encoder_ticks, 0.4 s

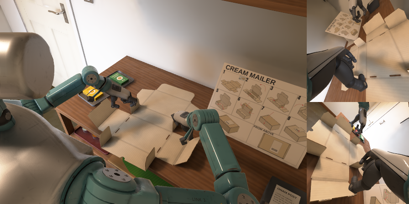R joints 49 50 -51 102 72 -54 -25, 507 -192 118, 17 2 -99, 49 87 10, 30, tips 16 16 107, 16 78 107, 6 44 74. L joints 41 24 -35 93 53 -70 -26, 529 103 97, 13 -2 -99, -49 87 -8, 30, tips 16 -16 107, 16 -78 108, 6 -44 74. Torso joints 373. Base. Camera -75 -425 847, 63 39 -68, 50 -86 -3
2601,2615,1473,3211,2869,1432,1767,30,16,16,107,16,78,107,6,44,74,2515,2317,1649,3108,2647,1254,1747,30,16,-16,107,16,-78,108,6,-44,74,373,0,0,2048

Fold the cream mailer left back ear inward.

2600,2614,1473,3211,2870,1433,1766,30,15,15,107,16,78,108,6,44,74,2532,2348,1672,3114,2699,1247,1693,30,16,-16,107,16,-78,107,6,-44,74,373,0,0,2048
